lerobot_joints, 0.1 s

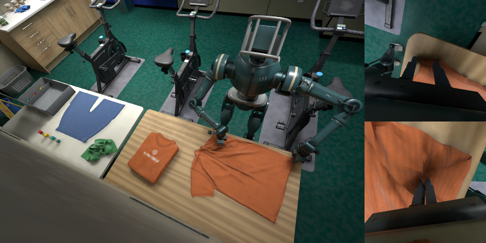R joints 40 25 -67 97 46 -93 -44, 393 -83 821, -1 0 -100, -96 -28 1, 5. L joints 63 82 -104 105 -107 53 -53, 322 436 819, 0 1 -100, 99 12 1, 38. Torso joints 470. Base. Camera 953 26 2079, -43 -32 -85, -41 90 -13
{"right_j1.pos": 39.9, "right_j2.pos": 24.6, "right_j3.pos": -66.9, "right_j4.pos": 97.2, "right_j5.pos": 46.3, "right_j6.pos": -93.1, "right_j7.pos": -44.2, "right_grip.pos": 5, "left_j1.pos": 63.5, "left_j2.pos": 81.6, "left_j3.pos": -103.6, "left_j4.pos": 104.9, "left_j5.pos": -107.3, "left_j6.pos": 53.1, "left_j7.pos": -53.4, "left_grip.pos": 35, "t1.pos": 470.4, "forward.pos": 0.0, "left.pos": 0.0, "turn_left.pos": 0.0}

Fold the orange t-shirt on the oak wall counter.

{"right_j1.pos": 40.1, "right_j2.pos": 24.5, "right_j3.pos": -66.8, "right_j4.pos": 96.8, "right_j5.pos": 46.3, "right_j6.pos": -93.0, "right_j7.pos": -44.5, "right_grip.pos": 2, "left_j1.pos": 63.5, "left_j2.pos": 81.6, "left_j3.pos": -103.6, "left_j4.pos": 104.9, "left_j5.pos": -107.3, "left_j6.pos": 53.1, "left_j7.pos": -53.4, "left_grip.pos": 35, "t1.pos": 470.4, "forward.pos": -0.2, "left.pos": 0.0, "turn_left.pos": 0.0}
